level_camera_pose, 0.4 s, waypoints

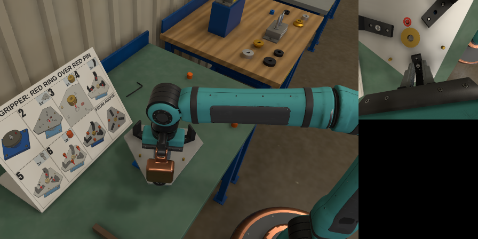R 10 736 545, 0 100 1, 100 0 -4, 19. Base. Camera 832, 6 72 69, 100 -8 0
R503684386500600501600500496019 B500500500

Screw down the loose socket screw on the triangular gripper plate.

R503684386500600500557500582019
